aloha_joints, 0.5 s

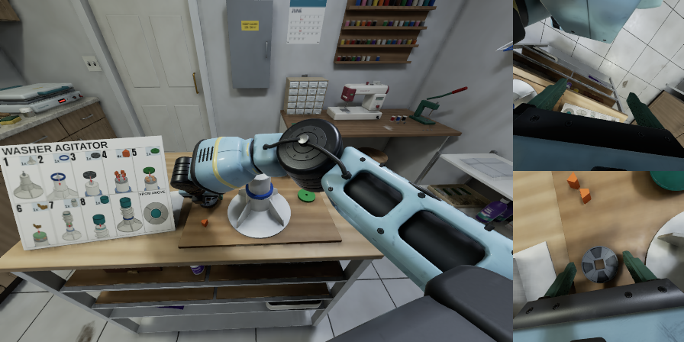R joints 122 -7 -125 59 87 -60 -92, 650 14 37, 46 -13 -88, -28 -96 0, 86. L joints 37 127 33 130 -31 97 -130, 227 286 363, 0 0 -100, 0 100 0, 110. Torso joints 443. Base. Head -17 37. Camera 176 -26 489, 76 -24 -60, -30 -96 0
[0.650, 2.213, 0.575, 2.267, -0.540, 1.688, -2.264, 1.00, 2.129, -0.129, -2.183, 1.036, 1.521, -1.053, -1.603, 0.78, 0.443, 0.000, 0.000, 0.000, -0.301, 0.649]

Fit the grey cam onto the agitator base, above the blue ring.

[0.647, 2.212, 0.574, 2.269, -0.541, 1.685, -2.264, 1.00, 2.086, -0.119, -2.144, 1.024, 1.464, -1.071, -1.601, 0.55, 0.444, 0.000, 0.000, 0.000, -0.300, 0.649]
